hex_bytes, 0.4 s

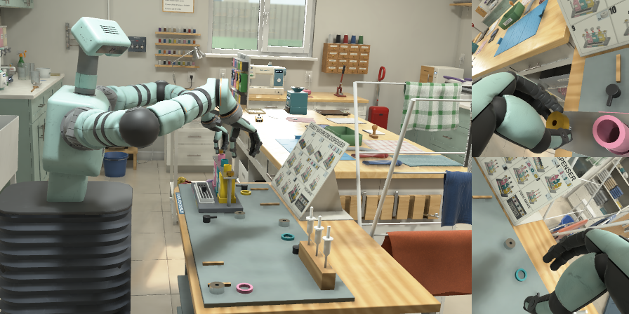R 38 356 1502, 0 100 0, 87 0 50, 45, tips 13 10 104, 20 68 105, 5 68 105. L -38 467 2003, 0 100 -2, -59 -1 -81, 19, tips 14 -22 105, 20 -53 105, 5 -54 105. Base. Camera 631, 1 24 97, 100 -5 0

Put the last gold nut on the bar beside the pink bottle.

8008008008008008007228008008008008008008008008007FE806822800800800F43800800800800800800800800800800800800
